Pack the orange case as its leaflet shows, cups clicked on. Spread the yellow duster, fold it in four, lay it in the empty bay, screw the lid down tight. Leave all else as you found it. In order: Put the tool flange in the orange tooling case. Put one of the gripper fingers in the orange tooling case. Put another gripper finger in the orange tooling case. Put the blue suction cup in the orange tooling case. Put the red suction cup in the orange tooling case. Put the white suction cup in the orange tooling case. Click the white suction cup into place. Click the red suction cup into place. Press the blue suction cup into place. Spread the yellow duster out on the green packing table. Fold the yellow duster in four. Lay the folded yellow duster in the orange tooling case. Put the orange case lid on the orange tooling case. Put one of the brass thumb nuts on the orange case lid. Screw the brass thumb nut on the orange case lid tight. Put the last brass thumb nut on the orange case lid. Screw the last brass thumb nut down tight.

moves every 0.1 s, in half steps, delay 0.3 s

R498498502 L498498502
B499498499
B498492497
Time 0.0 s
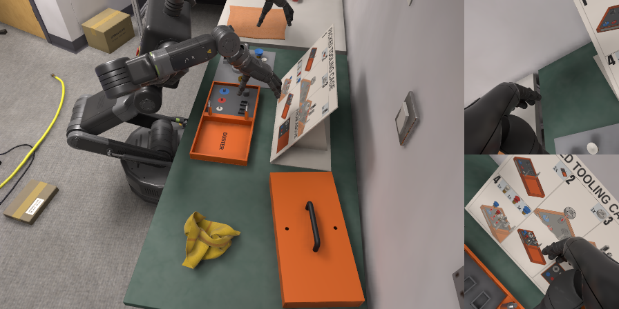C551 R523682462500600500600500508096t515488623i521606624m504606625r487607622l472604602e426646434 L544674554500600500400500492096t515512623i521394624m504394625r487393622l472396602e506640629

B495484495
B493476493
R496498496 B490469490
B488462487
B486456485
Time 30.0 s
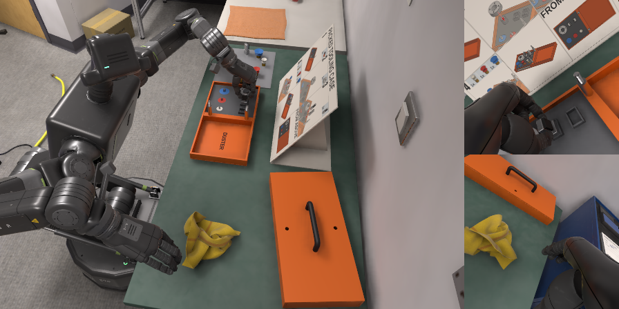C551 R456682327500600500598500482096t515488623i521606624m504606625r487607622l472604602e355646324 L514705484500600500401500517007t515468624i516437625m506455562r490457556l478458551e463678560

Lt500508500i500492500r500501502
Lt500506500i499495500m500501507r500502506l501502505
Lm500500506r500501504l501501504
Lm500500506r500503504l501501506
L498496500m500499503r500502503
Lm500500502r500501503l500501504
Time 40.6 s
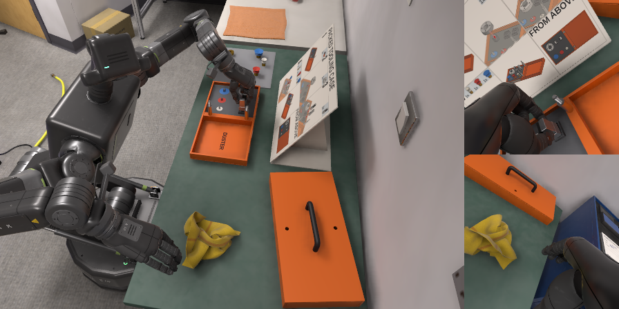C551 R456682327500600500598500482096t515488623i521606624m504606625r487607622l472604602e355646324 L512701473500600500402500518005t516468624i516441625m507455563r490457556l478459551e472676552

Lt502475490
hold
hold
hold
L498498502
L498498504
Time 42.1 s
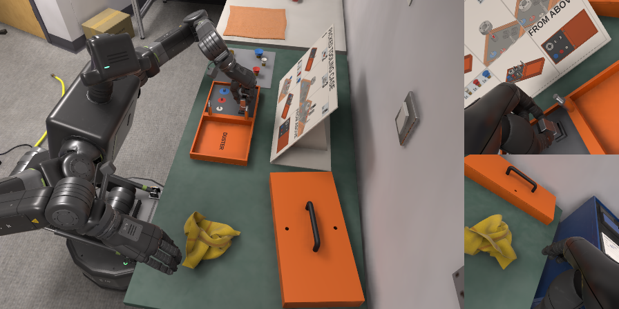C551 R456682327500600500598500482096t515488623i521606624m504606625r487607622l472604602e355646324 L512702473500600500402500518005t516468624i516441625m507455563r490457556l478459551e472676552

L498508500
L498512500
L498512500
L498512502
hold
Lt501475490i505525489
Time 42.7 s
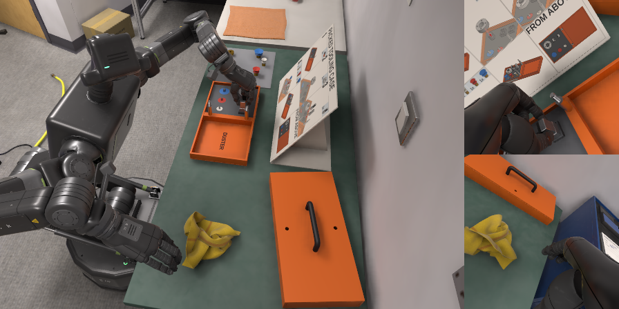C551 R456682327500600500598500482096t515488623i521606624m504606625r487607622l472604602e355646324 L512704473500600500402500518005t516468624i516441625m507455563r490457556l478459551e472677552

hold
hold
Lt501487496i503514495
Lt501500500i500501500
Lt501501500i500499500
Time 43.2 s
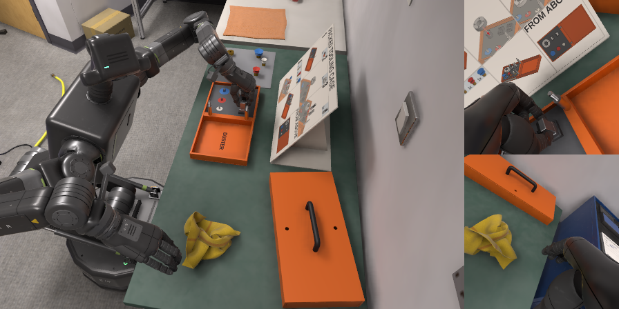C551 R456682327500600500598500482096t515488623i521606624m504606625r487607622l472604602e355646324 L512705473500600500402500518004t515467624i516441625m507455563r490457556l478459551e472677552

Lt500501500i499499500
Lt500501500i500498500
Lt500502500i500498500
Lt500508500i500491499m500500502r500501504l500501502
Lm500501507l500502505
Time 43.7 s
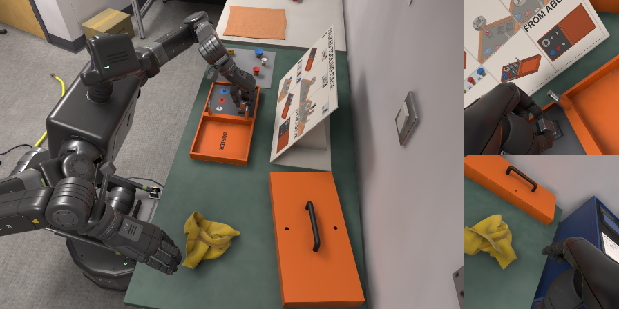C551 R456682327500600500598500482096t515488623i521606624m504606625r487607622l472604602e355646324 L512705473500600500402500518008t516470624i515438626m507455563r490457556l478459551e472678553

L500498500t499504500m499500505r500502507l500501504
Lm499500506
Lm500500505r500499503l500500502
L498496502m500500502r500500502
Lm500500502r500500502
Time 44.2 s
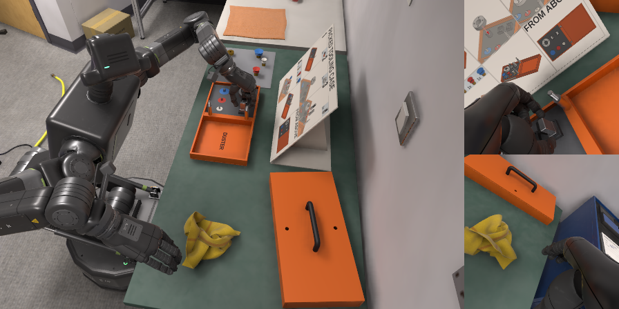C551 R456682327500600500598500482096t515488623i521606624m504606625r487607622l472604602e355646324 L512705473500600500402500518019t515477624i515430625m506456569r490459562l478460555e472677553

Lm500500502r500501502l501500502
L498492500m500500502
L498480500m500500501
L498458500l500501501
L498432502e505468488
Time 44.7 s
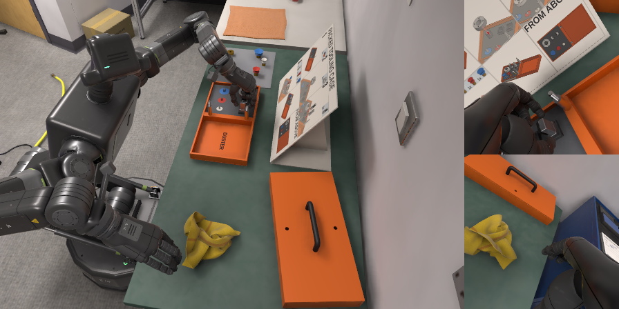C551 R456682327500600500598500482096t515488623i521606624m504606625r487607622l472604602e355646325 L512705473500600500402500518019t515477624i515429625m506456574r490459566l479460558e472677552

L498420502e505460484
L498424500
L498446502
L500474502
hold
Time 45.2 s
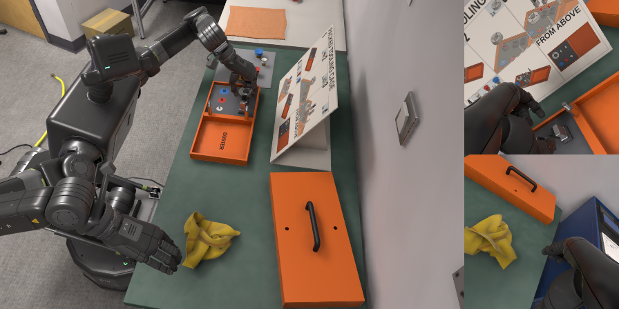C551 R456682327500600500598500482096t515488623i521606624m504606625r487607622l472604602e355646325 L512690473500600500402500518019t515477624i515429625m506456574r490459566l478461559e473670550

hold
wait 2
Lt500504501i500495502m500500504
Lt500514502i501487502m499495523
Lt500526501i503475501m497472544
Lt500529498i506474498m498452544
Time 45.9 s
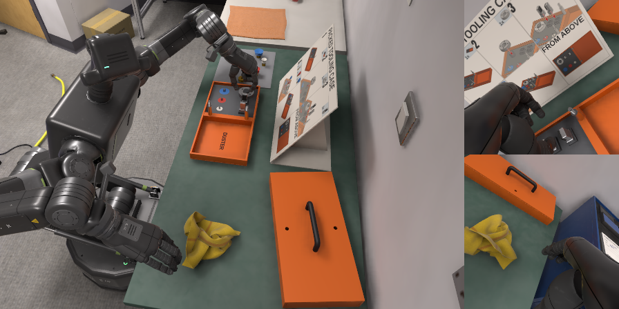C551 R456682327500600500598500482096t515488623i521606624m504606625r487607622l472604602e355646324 L512687473500600500402500518020t515477624i515428625m506457575r490459566l478461559e473669549

Lt500522497i506483498m500449525
Li505490498m503466507
Li503495499m502481500
hold
L500498504t500498501i501505501m501504500
